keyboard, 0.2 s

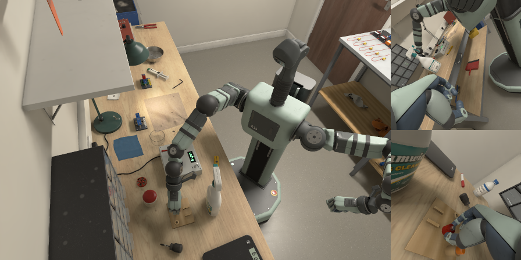R -57 1084 417, 0 100 0, -1 0 -100, 7, tips 13 26 105, 13 54 105, 5 37 63, -8 34 55. L 584 1000 389, 0 100 1, 94 0 -35, 6, tips 14 -26 90, 15 -53 92, 5 -36 63, -9 -34 56. Base. Camera 1115, 2 79 62, 100 -2 0

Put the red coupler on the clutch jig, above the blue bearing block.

R> x7 thumb 1 10 -3 index 2 -10 -3 middle 0 0 -3 ring -1 0 -3 L> x1
